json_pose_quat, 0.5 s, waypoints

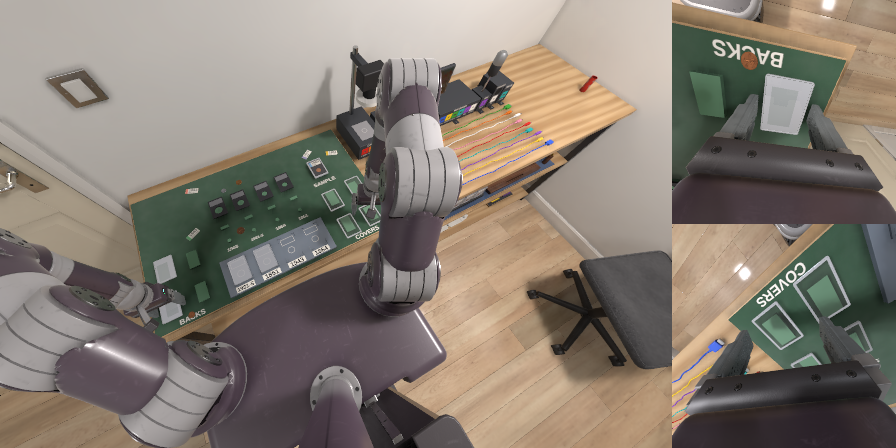R 332 -330 882, 0 0 -100, 46 89 0, 94. L 347 361 832, 0 0 -100, 0 100 0, 70. Base. Head -27 63. Camera -2 -29 1647, 40 -21 -89, -46 -89 0
{"right": {"position": [0.332, -0.330, 0.882], "rotation": [0.002, 0.235, 0.972, 0.000], "gripper": 0.094}, "left": {"position": [0.347, 0.361, 0.832], "rotation": [0.001, 0.000, 1.000, 0.000], "gripper": 0.070}, "base": [0.000, 0.000, 0.000], "head": [-0.479, 1.106]}

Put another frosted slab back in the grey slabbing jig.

{"right": {"position": [0.332, -0.331, 0.881]}, "left": {"position": [0.348, 0.360, 0.833], "rotation": [-0.001, 0.000, 1.000, 0.000], "gripper": 0.056}}
